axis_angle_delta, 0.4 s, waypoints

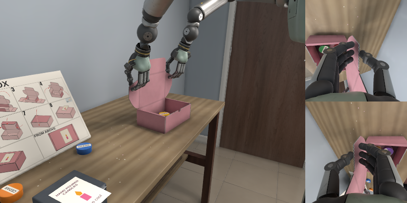R 628 -148 207, 40 2 -91, -89 26 -38, 12, tips 0 -14 145, 23 15 146, 0 15 146, -23 14 147. L 689 144 205, 35 -19 -92, 92 -13 38, 11, tips 0 16 145, 23 -13 147, 0 -12 147, -23 -13 147. Base. Camera 243 956 423, 38 -87 -30, -91 -41 2

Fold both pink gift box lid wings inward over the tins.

right position: 0.0 0.0 0.0; gripper: 0.0; thumb: 0.0 0.9 0.0; index: 0.0 -0.6 0.0; middle: 0.0 -0.7 0.0; ring: 0.0 -0.8 0.0
left position: 0.0 0.0 0.0; gripper: 0.0; thumb: 0.0 -0.7 0.0; index: 0.0 0.9 0.0; middle: 0.0 0.8 0.0; ring: 0.0 0.9 0.0
base: 0.0 0.0 0.0
